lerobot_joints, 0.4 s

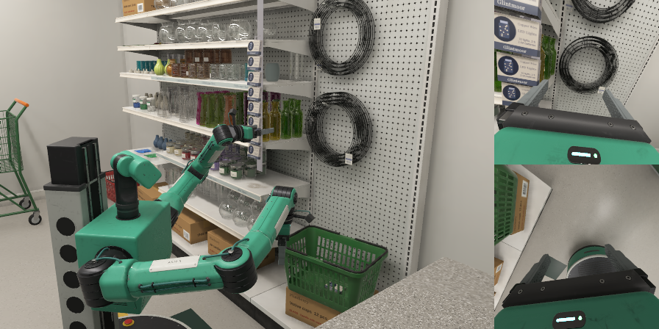R joints 100 4 -79 78 -82 103 -104, 571 87 558, 0 0 -100, 0 -100 0, 110. L joints 150 81 -97 121 35 -95 54, 449 562 913, 73 69 3, 69 -73 2, 110. Torso joints 194. Camera 635 -1219 1228, -14 96 -26, 99 14 0
{"right_j1.pos": 100.4, "right_j2.pos": 4.1, "right_j3.pos": -79.1, "right_j4.pos": 78.2, "right_j5.pos": -82.0, "right_j6.pos": 103.4, "right_j7.pos": -103.9, "right_grip.pos": 100, "left_j1.pos": 149.9, "left_j2.pos": 80.7, "left_j3.pos": -96.8, "left_j4.pos": 121.2, "left_j5.pos": 35.3, "left_j6.pos": -94.9, "left_j7.pos": 53.9, "left_grip.pos": 100, "t1.pos": 194.1}

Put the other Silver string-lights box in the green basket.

{"right_j1.pos": 100.4, "right_j2.pos": 4.1, "right_j3.pos": -79.1, "right_j4.pos": 78.2, "right_j5.pos": -82.0, "right_j6.pos": 103.4, "right_j7.pos": -103.9, "right_grip.pos": 100, "left_j1.pos": 152.9, "left_j2.pos": 77.9, "left_j3.pos": -88.9, "left_j4.pos": 114.4, "left_j5.pos": 34.5, "left_j6.pos": -93.0, "left_j7.pos": 43.0, "left_grip.pos": 100, "t1.pos": 194.2}
